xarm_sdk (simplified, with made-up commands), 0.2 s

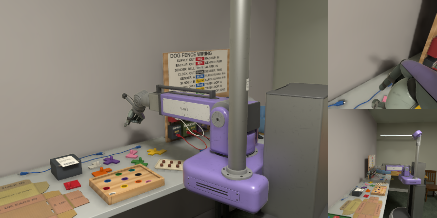R 741 -128 193, 52 29 -81, 39 -92 -8, 8, tips 15 29 122, 15 66 123, 7 36 87, -8 32 78, -18 32 70. Base. Camera -415 926 626, 63 -74 -22, -77 -64 -3
arm.set_servo_cartesian([741.4, -127.6, 193.0, -174.5, -36.0, 19.7])
arm.set_gripper_position(69)
arm.move_thumb(15.5, 28.6, 121.8)
arm.move_index(15.2, 65.8, 122.7)
arm.move_middle(6.5, 36.4, 86.6)
arm.move_ring(-8.3, 31.5, 78.4)
arm.move_little(-18.3, 32.2, 70.2)
base.move(0.0, 0.0, 0.0)

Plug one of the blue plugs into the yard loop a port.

arm.set_servo_cartesian([772.7, -79.1, 185.3, -175.3, -36.7, 25.7])
arm.set_gripper_position(70)
arm.move_thumb(15.4, 28.9, 121.7)
arm.move_index(14.8, 66.2, 122.5)
arm.move_middle(6.6, 36.5, 86.7)
arm.move_ring(-8.3, 31.5, 78.2)
arm.move_little(-18.2, 32.3, 70.5)
base.move(0.0, 0.1, 0.0)
